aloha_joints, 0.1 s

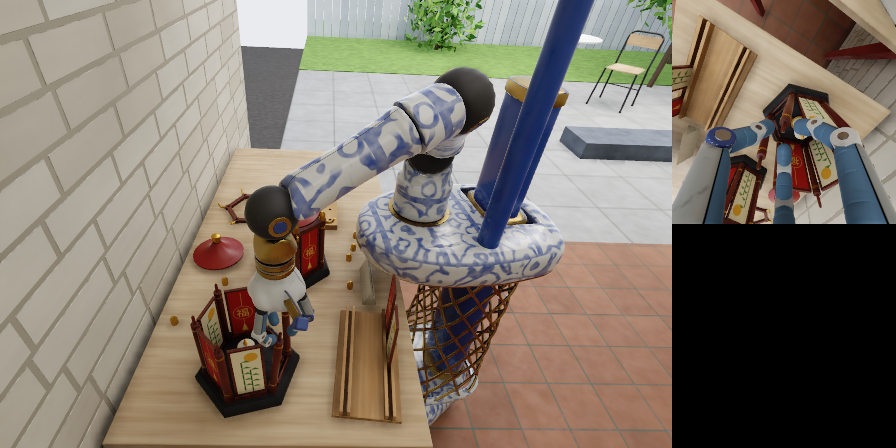R joints -76 49 -53 88 41 64 25, 442 346 213, 1 -1 -100, 98 -18 1, 26, tips 0 -21 147, 19 11 147, -18 11 146. Torso joints 593. Base. Camera 439 778 765, -16 -79 -60, -98 17 4
[-1.330, 0.848, -0.926, 1.542, 0.711, 1.120, 0.432, 0.19, 0.000, -0.021, 0.147, 0.019, 0.011, 0.147, -0.018, 0.011, 0.146, 0.593, 0.000, 0.000, 0.000]

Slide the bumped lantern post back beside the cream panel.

[-1.322, 0.862, -0.907, 1.562, 0.726, 1.083, 0.418, 0.19, 0.000, -0.021, 0.146, 0.019, 0.011, 0.147, -0.019, 0.011, 0.147, 0.593, 0.000, 0.000, 0.000]
